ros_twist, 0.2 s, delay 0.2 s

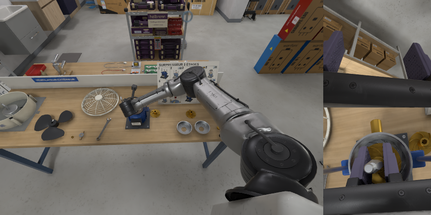R 585 -459 161, 36 -62 -69, -87 -50 0, 20. L 580 193 589, 1 -2 -100, -56 -83 1, 94. Base. Head -62 52. Camera 195 -66 807, 29 -54 -79, -88 -47 0

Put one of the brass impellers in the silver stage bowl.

right_twist: {linear: {x: 0.000, y: 0.000, z: 0.000}, angular: {x: 0.00, y: 0.00, z: 0.00}}
right_gripper: {position: 0.040}
left_twist: {linear: {x: 0.000, y: 0.000, z: 0.000}, angular: {x: 0.00, y: 0.00, z: 0.00}}
left_gripper: {position: 0.094}
cmd_vel: {linear: {x: 0.000, y: 0.000}, angular: {z: 0.00}}
head: {pan: 0.00, tilt: 0.00}
